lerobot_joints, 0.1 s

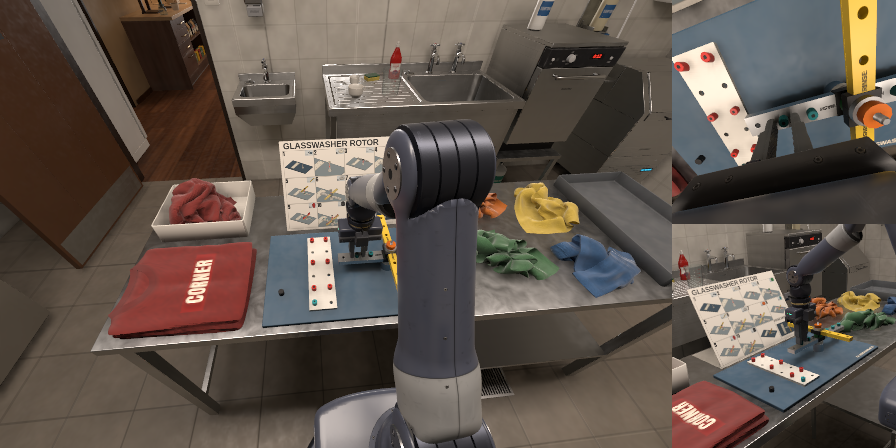R joints -4 39 88 0 53 4, 515 36 87, 0 0 -100, 0 -100 0, 22. Torso joints 527. Base. Head -6 45. Camera 22 146 706, 70 -7 -71, -10 -100 0
{"j1.pos": -4.4, "j2.pos": 38.6, "j3.pos": 88.1, "j4.pos": 0.2, "j5.pos": 53.2, "j6.pos": 4.3, "grip.pos": 20, "t1.pos": 527.4, "forward.pos": 0.0, "left.pos": 0.0, "turn_left.pos": 0.0, "pan.pos": -5.5, "tilt.pos": 45.0}

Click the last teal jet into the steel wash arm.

{"j1.pos": -5.8, "j2.pos": 36.1, "j3.pos": 89.0, "j4.pos": 0.1, "j5.pos": 54.7, "j6.pos": 5.7, "grip.pos": 20, "t1.pos": 527.4, "forward.pos": 0.1, "left.pos": -0.1, "turn_left.pos": 0.0, "pan.pos": -5.5, "tilt.pos": 45.0}
